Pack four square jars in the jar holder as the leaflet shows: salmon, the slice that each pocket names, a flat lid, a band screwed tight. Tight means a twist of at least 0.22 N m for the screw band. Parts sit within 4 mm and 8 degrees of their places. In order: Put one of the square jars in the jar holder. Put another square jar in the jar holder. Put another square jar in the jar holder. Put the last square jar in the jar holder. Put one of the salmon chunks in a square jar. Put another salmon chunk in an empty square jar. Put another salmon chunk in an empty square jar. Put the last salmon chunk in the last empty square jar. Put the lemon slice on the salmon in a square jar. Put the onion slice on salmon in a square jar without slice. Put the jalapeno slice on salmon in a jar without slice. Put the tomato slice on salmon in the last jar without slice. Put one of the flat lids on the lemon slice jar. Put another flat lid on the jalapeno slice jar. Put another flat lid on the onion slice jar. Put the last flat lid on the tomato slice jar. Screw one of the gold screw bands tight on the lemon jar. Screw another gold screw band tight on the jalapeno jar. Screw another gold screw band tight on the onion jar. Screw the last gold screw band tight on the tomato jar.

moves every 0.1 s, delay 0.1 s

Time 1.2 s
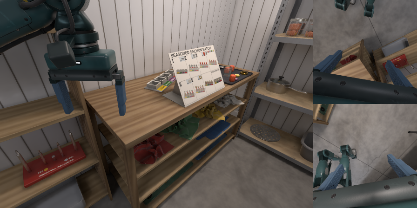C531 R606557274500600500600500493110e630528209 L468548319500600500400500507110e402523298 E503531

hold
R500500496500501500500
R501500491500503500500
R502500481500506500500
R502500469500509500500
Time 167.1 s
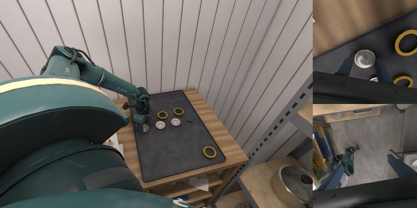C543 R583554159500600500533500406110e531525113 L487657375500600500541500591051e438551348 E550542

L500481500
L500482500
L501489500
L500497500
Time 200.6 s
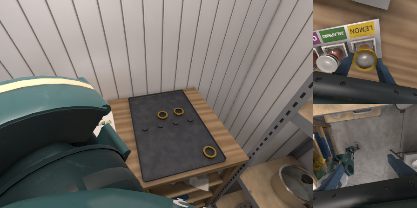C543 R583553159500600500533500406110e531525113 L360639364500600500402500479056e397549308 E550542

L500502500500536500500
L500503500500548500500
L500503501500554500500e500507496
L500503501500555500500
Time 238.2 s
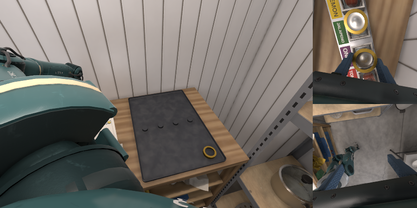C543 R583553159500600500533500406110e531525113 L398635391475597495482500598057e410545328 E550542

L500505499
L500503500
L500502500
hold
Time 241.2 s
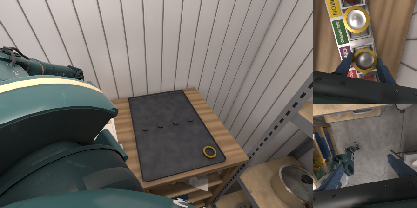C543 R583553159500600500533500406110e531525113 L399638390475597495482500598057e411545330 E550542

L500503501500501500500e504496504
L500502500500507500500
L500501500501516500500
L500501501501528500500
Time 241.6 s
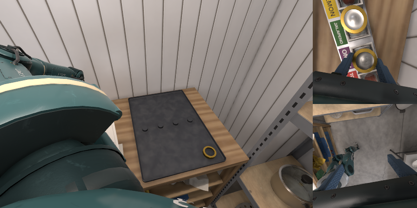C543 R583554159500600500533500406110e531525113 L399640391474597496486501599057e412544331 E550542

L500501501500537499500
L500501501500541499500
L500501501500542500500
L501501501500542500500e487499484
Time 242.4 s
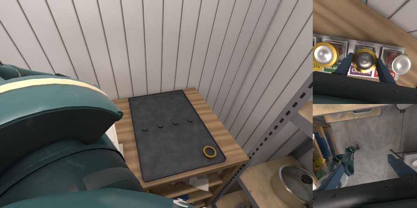C543 R583553159500600500533500406110e531525113 L399639391488596523589500545057e402541318 E550542

L502502500499540499500e494513487
L502502500500531499500
L502502499500521500500
L502502499499511499500
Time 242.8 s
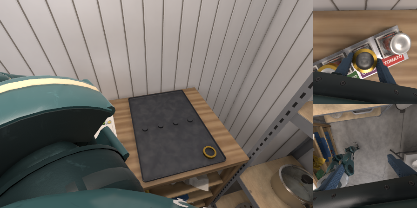C543 R583554159500600500533500406110e531525113 L399639391501596527600501494057e399546313 E550542

L501502500499504499500
hold
hold
L501502499499500499514
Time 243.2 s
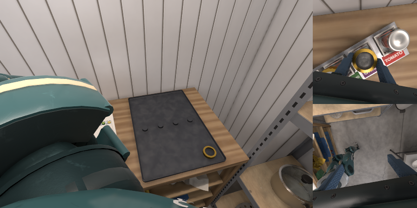C543 R583554159500600500533500406110e531525113 L399639392503596526599501487057e399547313 E550542

L501502499499500499512
hold
L500500500500499500500
L500499500500498500500
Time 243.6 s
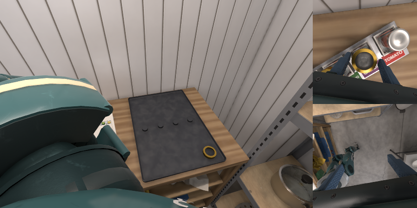C543 R583553159500600500533500406110e531525113 L399640391504597526599500487069e399547313 E550542

L500499500499492500500
L499500500498484500500
L499500500497473500500
L500500500497463500500e507493514
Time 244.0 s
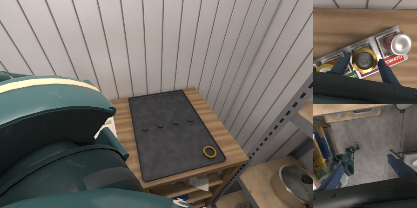C543 R583553159500600500533500406110e531525113 L399640391499597524600500505069e400546314 E550542

L500500500496459499500
L499500499496458498500
L499500499497458498500
L500500500497458497500e510502512
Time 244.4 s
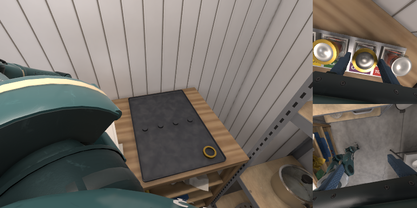C543 R583553159500600500533500406110e531525113 L399640391489598514578500563069e404543321 E550542

L500500499498458497500
L500500499498458496500
L500500499499457496500
L500500500500458496500e506503507
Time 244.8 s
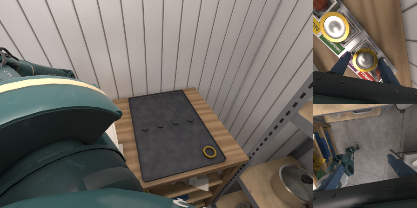C543 R583554159500600500533500406110e531525113 L399640391489599504531500595069e408543326 E550542

L500500500500458496500
L501500500501458496500
L500500499502459496500
L500500499502461496500
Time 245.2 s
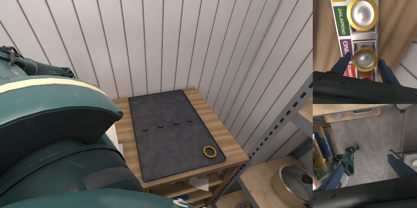C543 R583553159500600500533500406110e531525113 L399640390495600499467500594069e410543329 E550542

L500500500502469497500e499502499
L500500501501479499477
L500500500501490499500
hold
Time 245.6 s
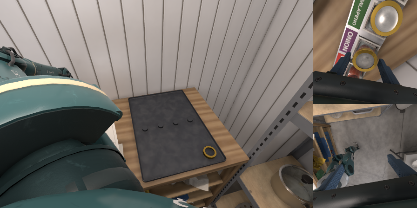C543 R583553159500600500533500406110e531525113 L399640391500600500426500567064e410544328 E550542

L499500500500500500500
L500500500
hold
L500500500500502500500
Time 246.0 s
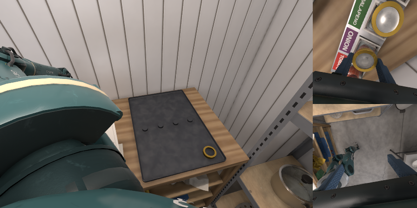C543 R583553159500600500533500406110e531525113 L399640390500600500426500567056e410544328 E550542

L500500500500510500500
L500500500500522500500
L500500500500537500500e499503499
L500500500500548500500
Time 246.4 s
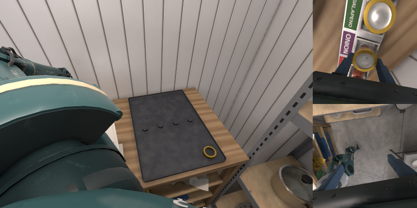C543 R583553159500600500533500406110e531525113 L399640390500600500444500583056e410544328 E550542

L500501500500553500500
L500501499500555500500e498504497
L500501499499556500500
L501501499499555500500
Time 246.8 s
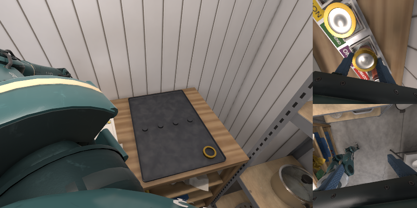C543 R583553159500600500533500406110e531525113 L399640391500600501512499599056e409545327 E550542

L501501499500555500500e497505497
L501501499499555500500
L501501499499555500500
L500501499499555499500
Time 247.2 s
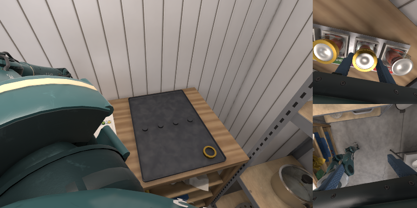C543 R583553159500600500533500406110e531525113 L399640391500600500588500547056e408546326 E550542

L500501499499555499500e499505498
L501501499500555500500
L501501499500555500500
L500502500499555500500e500506498
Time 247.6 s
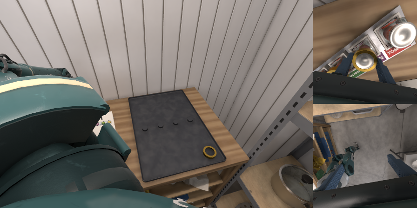C543 R583553159500600500533500406110e531525113 L399640390500600501594500465056e408547325 E550542

L500502500499554500500
L500502500500555499500
L500502499500556499500
L500502499500555500500
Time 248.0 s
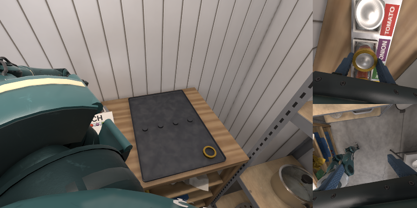C543 R583553159500600500533500406110e531525113 L399640391500600500546500411056e407549325 E550542

L500502499499555500500e499506498
L500502500499555500500
L500502500499554499500
L501502499499552499500
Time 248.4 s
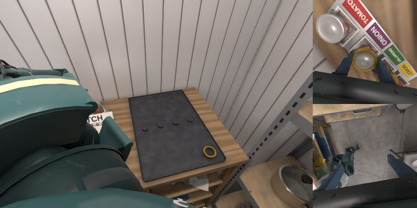C543 R583554159500600500533500406110e531525113 L399641391500600500455500411056e407551324 E550542

L500502499499542500500
L500502499499531500500e500504498
L500502499500520500500
L500502500500510500500
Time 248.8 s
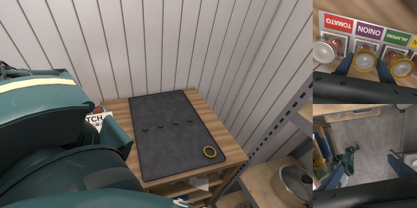C543 R583553159500600500533500406110e531525113 L399641391500600500417500445058e407552324 E550542

hold
hold
L500501500500503500514
L500501500500503500512
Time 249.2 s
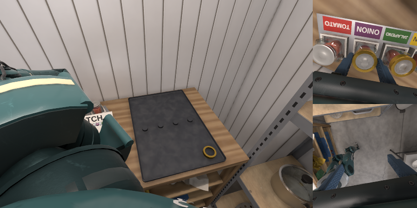C543 R583553159500600500533500406110e531525113 L399641391500600500415500447057e407552324 E550542

L500501500
hold
hold
hold
L500492500
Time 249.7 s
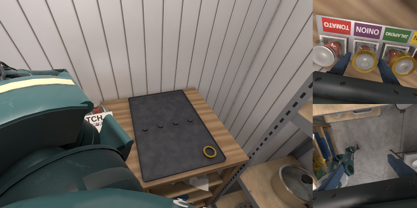C543 R583553159500600500533500406110e531525113 L399641390500600500414500450069e407552324 E550542

L502482499
L511472497500496500500
L523466496500492500505
L536472494500487501500e491493487
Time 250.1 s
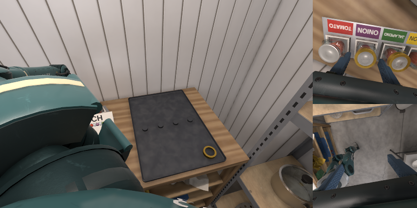C543 R583553159500600500533500406110e531525113 L401634390501600500415501448069e404549320 E550542

L546481492500483501500e495497493
L551486492500482500500e498497497
L552488491499482499500e501497502
L553488491499481499500e503498505
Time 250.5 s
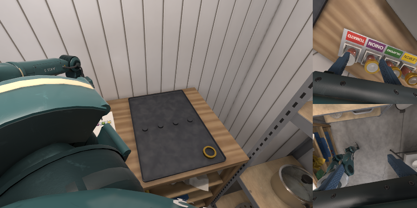C543 R583553159500600500533500406110e531525113 L420624386499600501429500430074e401547316 E550542

L552487491500481500500e505499508
L552487491500482500500
L552487492500482500500
L552488491500481500500
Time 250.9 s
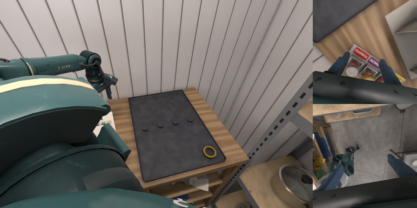C543 R583554159500600500533500406110e531525113 L443618382500600500451500413074e403546320 E550542

L551489491500481499500
L551491489500481499500
L551493488500481500500
L552495487500481500500
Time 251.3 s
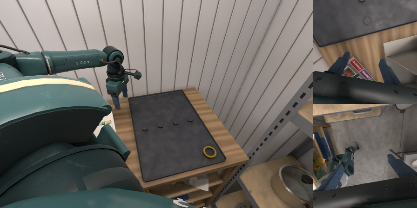C543 R583554159500600500533500406110e531525113 L466613377500600500478500402074e410544328 E550542

L552497486500481499500
L552500485500481499500
L551503484500481500500
L550506483500482500500
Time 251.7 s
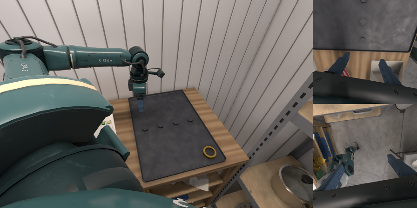C543 R583553159500600500533500406110e531525113 L489612370500600500507500400074e422543339 E550542

Re500500500 L549507482500482499500e538496521
L549510481500481499500e541496520
L549511481500481500500e544498518
L548513479500481500500e546501515
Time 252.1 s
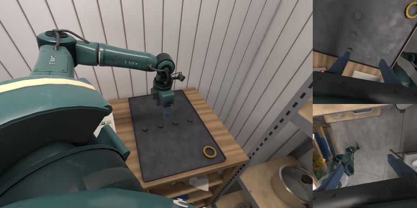C543 R583553159500600500533500406110e531525113 L511615362500600500535500406074e439541349 E550542

L547513480500482499500e547502511
L548513480500482499500
L547513480501482500500
L547516480501482500500
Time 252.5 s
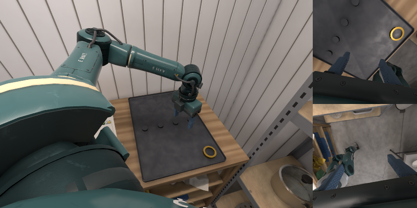C543 R583553159500600500533500406110e531525113 L533621352500600500560500420074e461542354 E550542

L545519481500483499500
L542525482500484499500
L539531483500485499500
L531537487501488499500
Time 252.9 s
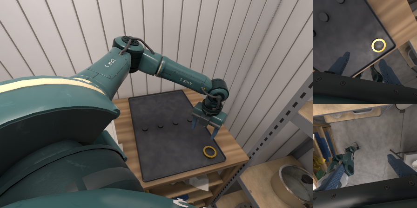C543 R583553159500600500533500406110e531525113 L553630343500600500579500438074e483548353 E550542

L522540491501492500500
L512534496500495500500
L504523500
L500512501
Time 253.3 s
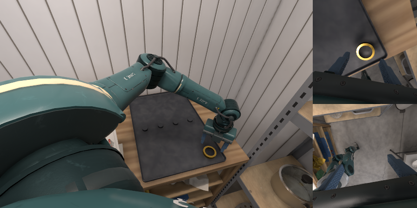C543 R583553159500600500533500406110e531525113 L563646338499600500587500450074e496558347 E550542

hold
hold
hold
hold
L500506499
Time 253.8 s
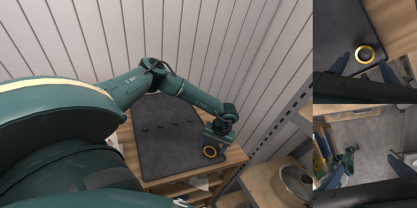C543 R583553159500600500533500406110e531525113 L563649339500600500587500450074e496559347 E550542

L500512498
L500516498
L500517500500500500496
L500515500
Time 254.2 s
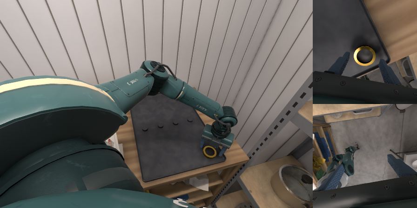C543 R583553159500600500533500406110e531525113 L563653338500600500587500450074e498562345 E550542

L500511500e504503497
L500505500
hold
hold
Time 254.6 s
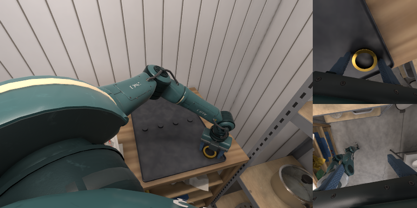C543 R583553159500600500533500406110e531525113 L563659338500600500587500450070e499564344 E550542

L500500501500500500476
hold
hold
hold
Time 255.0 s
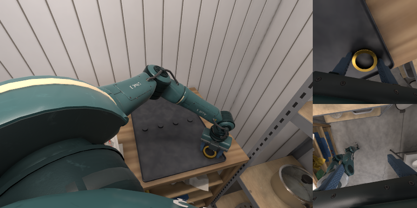C543 R583553159500600500533500406110e531525113 L563659338500600500587500450059e499564344 E550542

hold
hold
L500499499
L500492499
L500484500
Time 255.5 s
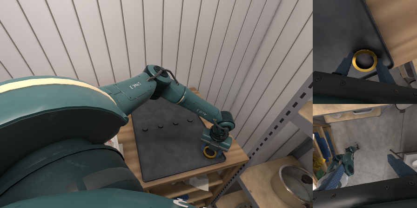C543 R583553159500600500533500406110e531525113 L563658338500600500587500450056e499564344 E550542

L500480501
L500481500500500500500
L500489500
L500497500
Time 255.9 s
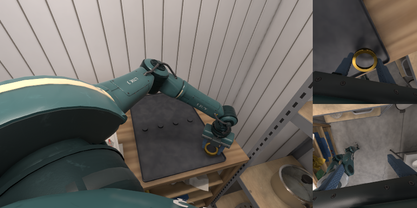C543 R583553159500600500533500406110e531525113 L563652338500600500587500450056e497560346 E550542

hold
hold
L500492500
L498482501500498500500
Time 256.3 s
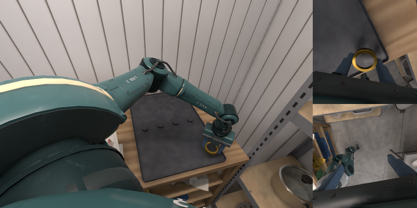C543 R583553159500600500533500406110e531525113 L563649338500600500587500450056e497559346 E550542

L490470504500493500500
L481463508500488500500
L471466513500481500500
L461474516500475500500
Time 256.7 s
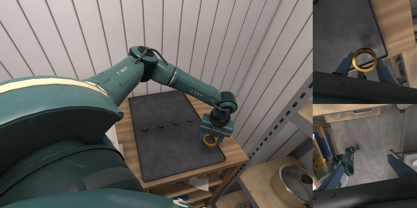C543 R583553159500600500533500406110e531525113 L557636341501600500593500463056e490553350 E550542

L455482519500471500500
L453489520499469500500e453490504
Re500500500 L452496520499469501500e454492501
L451499521500468501500
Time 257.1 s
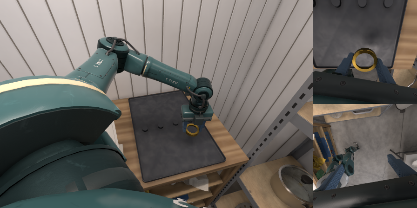C543 R583554159500600500533500406110e531525113 L538629350501600500600499507056e469548354 E550542

L452500521500468500500
L453500521500469500500
L451501520500469501500
L451500521500469501500
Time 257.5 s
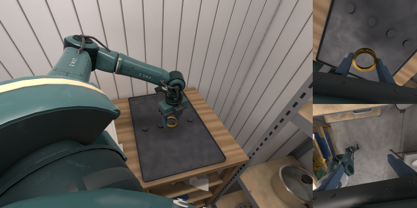C543 R583553159500600500533500406110e531525113 L516629359500600500584500554056e449546352 E550542

L452500521500468500500
L452500521500468500500
L452500521500469500500
L452500520500469500500
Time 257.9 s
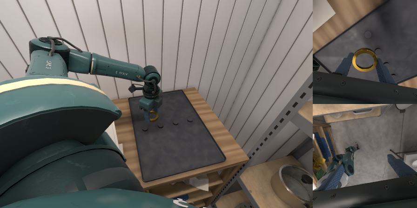C543 R583553159500600500533500406110e531525113 L495628369500600500549500587056e431545345 E550542

L452500521500468501500
L452500521500468501500
L452501520500469500500
L452500521501469500500
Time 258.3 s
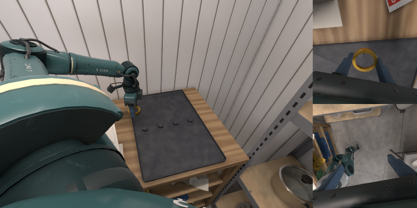C543 R583553159500600500533500406110e531525113 L473628379500600500501500600056e420543338 E550542

L452500521501469501500e487500487
Re501502499 L452500521500468500500e489502489
L452500521500468500500
L452500521500469500500
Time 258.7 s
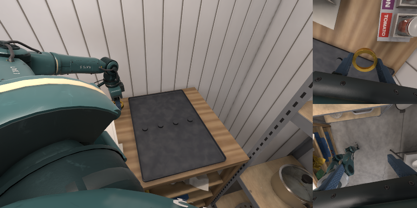C543 R583553159500600500533500406110e531525113 L452628389500600500454500589056e413543332 E550542

L451501520500469501500
L452501521501469501500
L454503520501470501500
L457504519500472500500
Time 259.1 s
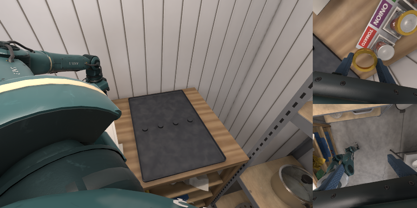C543 R583554159500600500533500406110e531525113 L430629398500600500417500556056e413543332 E550542

L469505514500479500500
L481506508500487501500
L491504504501494501500
hold
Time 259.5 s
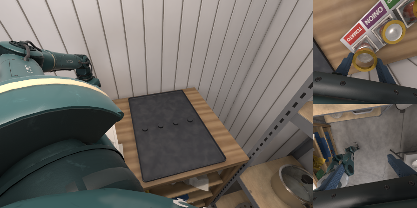C543 R583553159500600500533500406110e531525113 L419631404500600499405500532056e417544336 E550542

hold
hold
L500505500
L501509500
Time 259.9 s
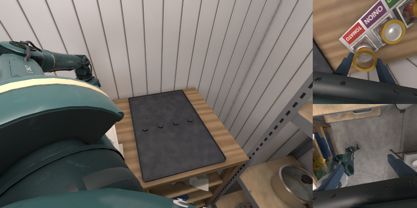C543 R583554159500600500533500406110e531525113 L418632404500600500405500531056e417544336 E550542

L501511500
L501510500
L500506500
hold
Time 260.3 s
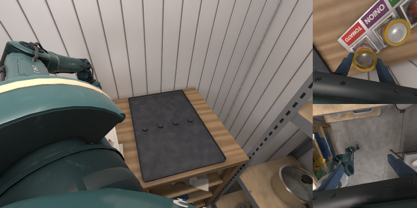C543 R583553159500600500533500406110e531525113 L418636404500600500405500531056e420545338 E550542

L500500500
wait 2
L500502501
L500503501
L500504500
